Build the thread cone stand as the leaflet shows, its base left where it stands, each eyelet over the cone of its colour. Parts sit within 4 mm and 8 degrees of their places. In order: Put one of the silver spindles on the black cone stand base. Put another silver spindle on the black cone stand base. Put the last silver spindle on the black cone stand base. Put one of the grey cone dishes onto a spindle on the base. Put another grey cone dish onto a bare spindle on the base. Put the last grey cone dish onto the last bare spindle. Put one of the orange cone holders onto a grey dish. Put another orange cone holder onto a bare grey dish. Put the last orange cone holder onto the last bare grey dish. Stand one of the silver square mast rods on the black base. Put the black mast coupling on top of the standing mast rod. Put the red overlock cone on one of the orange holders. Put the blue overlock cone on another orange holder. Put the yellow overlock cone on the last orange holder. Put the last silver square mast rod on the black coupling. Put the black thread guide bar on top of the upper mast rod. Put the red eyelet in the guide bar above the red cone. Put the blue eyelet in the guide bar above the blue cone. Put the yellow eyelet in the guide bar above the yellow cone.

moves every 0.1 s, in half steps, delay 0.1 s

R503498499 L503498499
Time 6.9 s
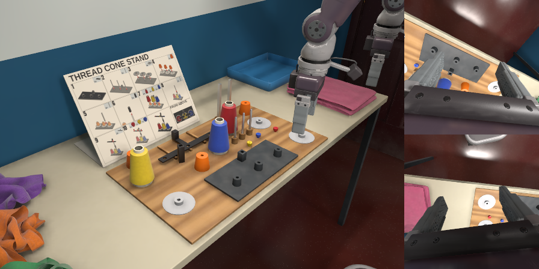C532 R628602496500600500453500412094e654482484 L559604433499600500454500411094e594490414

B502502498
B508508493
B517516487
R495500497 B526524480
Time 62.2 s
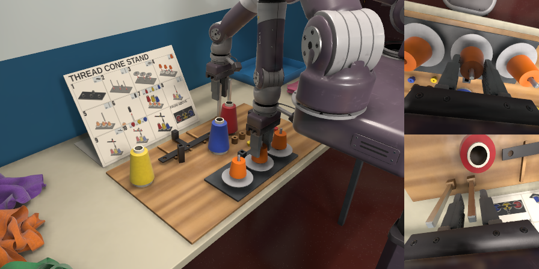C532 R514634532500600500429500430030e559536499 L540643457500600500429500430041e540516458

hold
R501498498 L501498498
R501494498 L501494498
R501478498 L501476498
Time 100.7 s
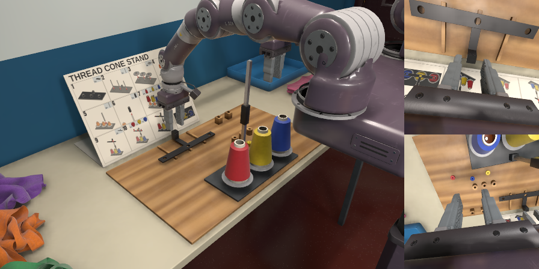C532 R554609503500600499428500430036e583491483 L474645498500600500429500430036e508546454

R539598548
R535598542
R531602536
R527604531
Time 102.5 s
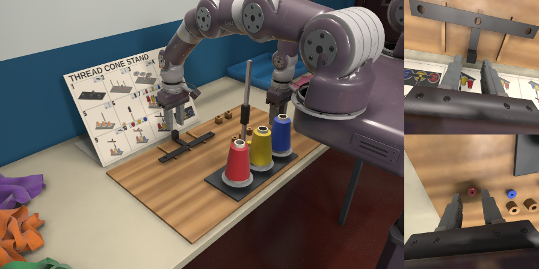C532 R564652516500600500428500430036e576527503 L474645498500600500429500430036e508546453

R499528497 L501528498
R499530497 L501538498
R501522498 L501536498
R501512498 L502530496
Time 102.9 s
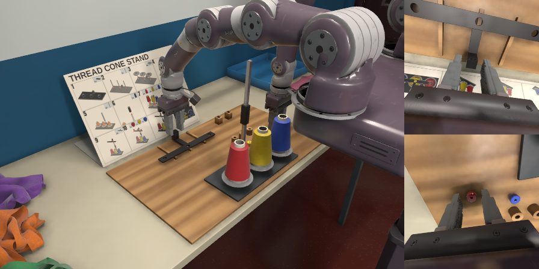C532 R564658516500600500429500430036e575533504 L474652498500600499430500429036e508555453

L502518496502500501500
L501508498
hold
hold
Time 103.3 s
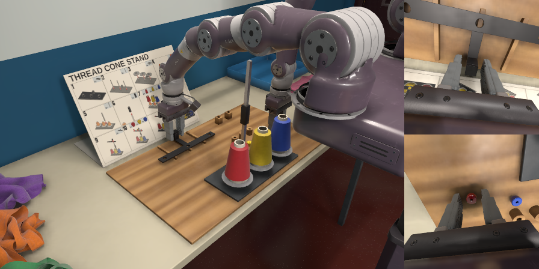C532 R564659516500600500429500430036e574533504 L474655498500600500430500429036e508558453

hold
hold
L502498496500500500464
hold
hold
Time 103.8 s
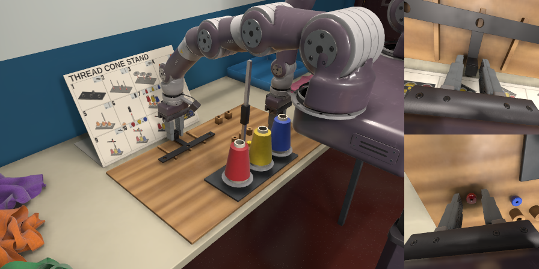C532 R564659516500600500429500430036e574533504 L474655498500600500430500429018e508558453

hold
L503494499
L503476499
L504454497
L504428496
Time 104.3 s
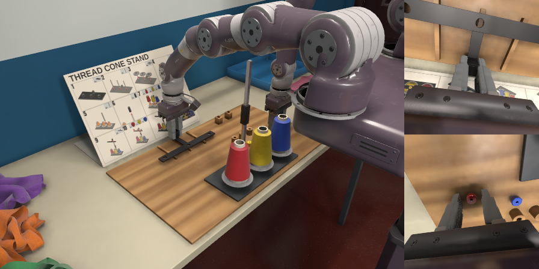C532 R564659516500600500429500430036e574533504 L474653498500600500430500429017e508552453

L504408496
L507394495
L511388492
L517390488
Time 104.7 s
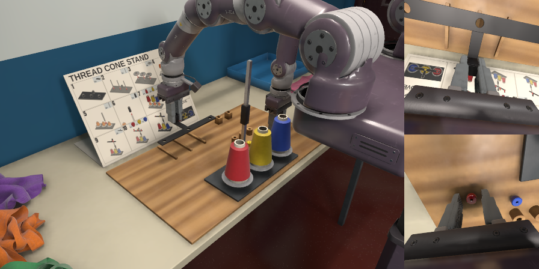C532 R564659516500600500429500430036e574533504 L475633498499600501430500429017e509531453

L521390486
L524392483
L529394481
L538396477
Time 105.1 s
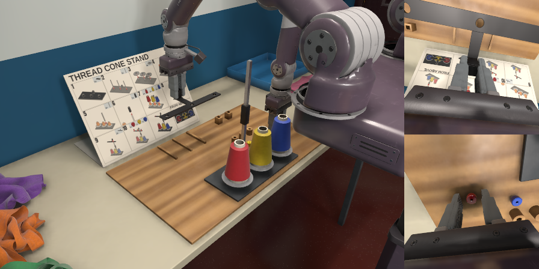C532 R564659516500600500429500430036e574533504 L479613495499600501430500429017e512515449

L545398473
L550402467
L556408463
L563416460
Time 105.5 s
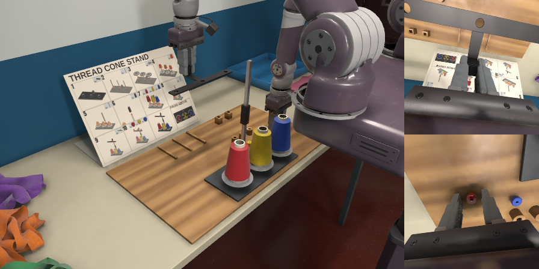C532 R564659516500600500429500430036e574533504 L489590489499600501430500429017e523491439

L566422457
L572426453
L578430452
L580438451
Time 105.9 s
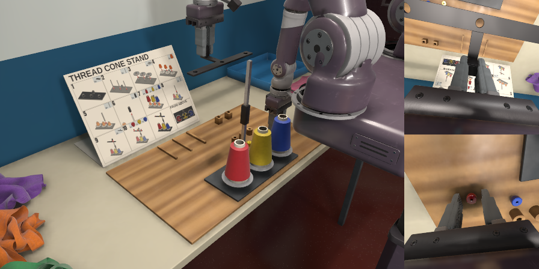C532 R564659516500600500429500430036e574533504 L503574480499600501430500429017e534477427

L582446447
L577470449
L570496454
L546518471498502499500
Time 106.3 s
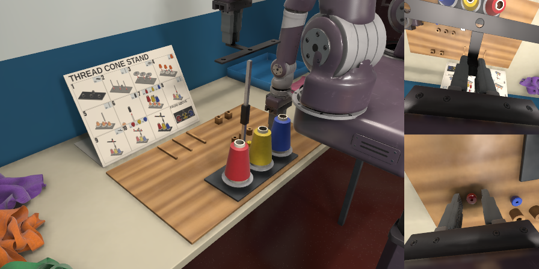C532 R564659516500600500429500430036e574533504 L519566469499600501430500429017e544470415

L522528487
L507520495
hold
hold
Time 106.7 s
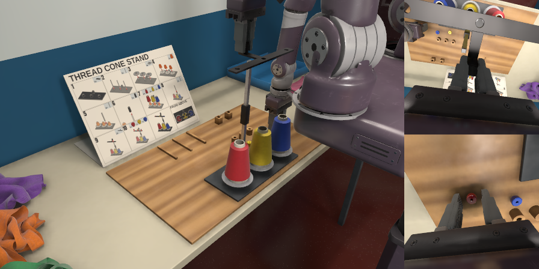C532 R564659516500600500429500430036e574533504 L524570467500600500429500430017e545470416

hold
hold
hold
L504502500
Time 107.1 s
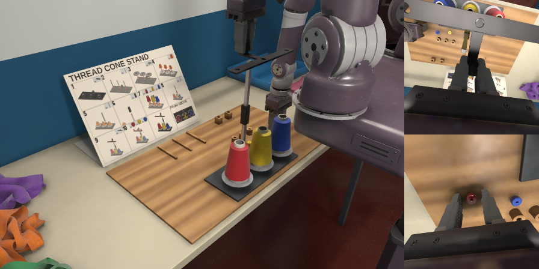C532 R564659516500600500429500430036e574533504 L524570466500600500429500430017e545470416

L508504502
L511504501501498498500
L513502500
L513502500
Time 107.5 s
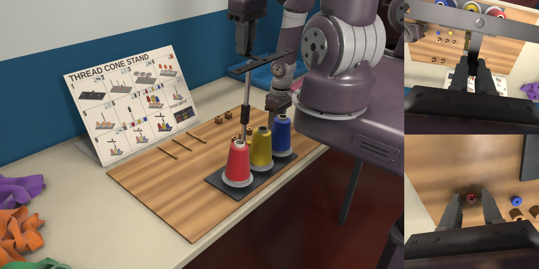C532 R564659516500600500429500430036e574533504 L525571467500600500430500429017e545471417

L511504501
L509506500
L509506500
L509506500
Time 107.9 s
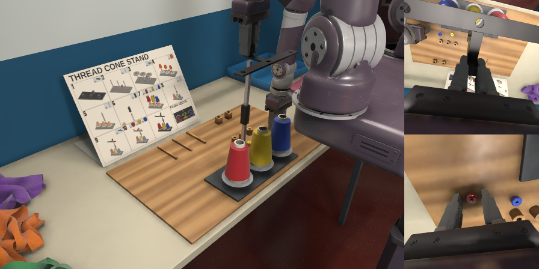C532 R564659516500600500429500430036e574533504 L527572467500600500430500429017e545471417

L507508499
L505510498
L503510499
L501510498
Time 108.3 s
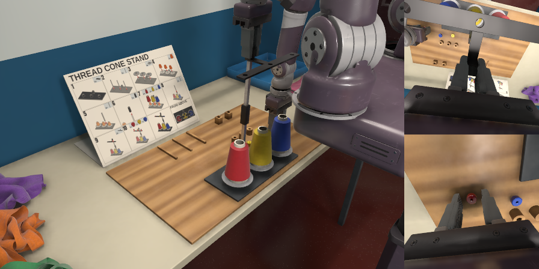C532 R564659516500600500429500430036e574533504 L529575468500600500430501429017e545472419

L501510498
L501510498
L501508498
L501508498
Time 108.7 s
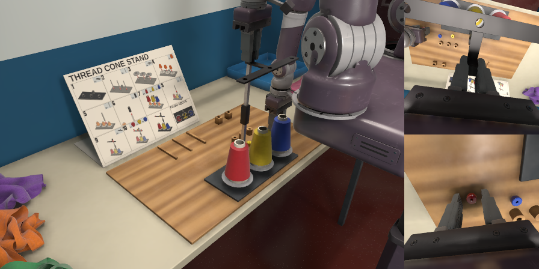C532 R564659516500600500429500430036e574533504 L529577468500600500430501429017e545473420

L499510497
L499510497
L501510498
L501510498
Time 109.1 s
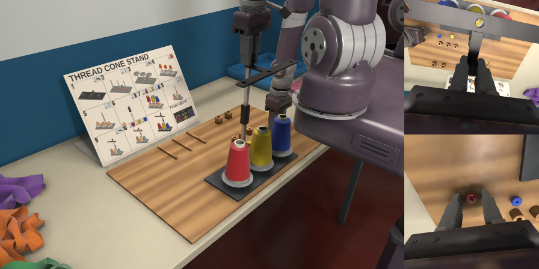C532 R564659516500600500429500430036e574533504 L528579468500600500430501429017e544474422

L501510498
L501508498
hold
hold
